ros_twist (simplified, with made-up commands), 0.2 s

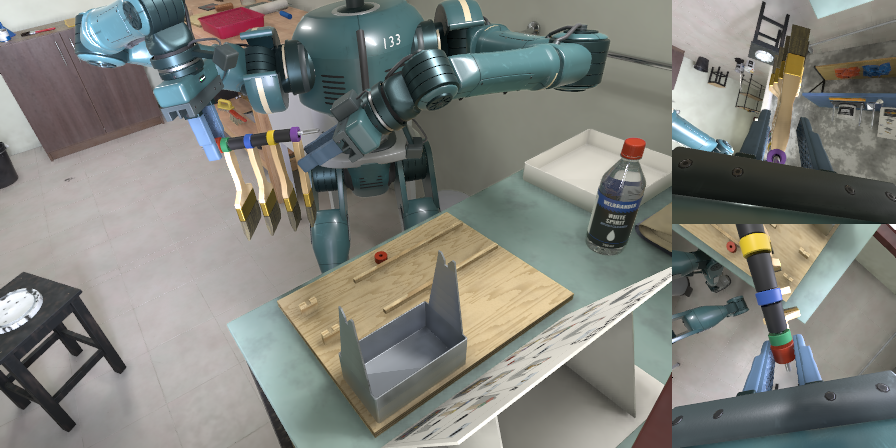R 417 -254 1115, 5 13 -99, 98 -21 2, 23. L 448 -109 1095, -18 -84 -52, 98 -21 0, 32. Base. Camera 1069 -49 1433, -79 -5 -61, 4 99 -13

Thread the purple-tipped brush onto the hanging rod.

right_twist: {linear: {x: 0.000, y: 0.000, z: 0.000}, angular: {x: 0.00, y: 0.00, z: 0.00}}
right_gripper: {position: 0.000}
left_twist: {linear: {x: 0.004, y: 0.010, z: -0.001}, angular: {x: 0.00, y: 0.00, z: 0.00}}
left_gripper: {position: 0.032}
cmd_vel: {linear: {x: 0.000, y: 0.000}, angular: {z: 0.00}}
